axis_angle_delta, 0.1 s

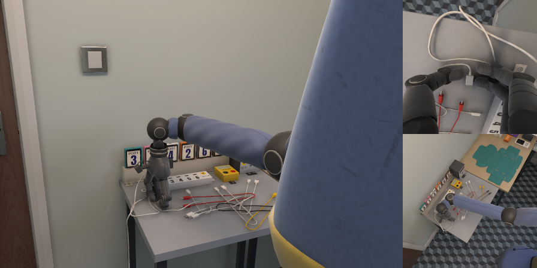R 886 -290 3, 0 1 -100, 96 -27 -1, 21, tips 0 -23 159, 15 21 160, -15 21 160. Base. Camera 47 349 602, 67 -67 -31, -70 -72 4

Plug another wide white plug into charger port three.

position: 0.0 0.0 -0.2; gripper: 2.1; thumb: 0.0 0.0 0.0; index: 0.0 0.0 0.0; middle: 0.0 0.0 0.0
base: 0.0 0.0 0.0
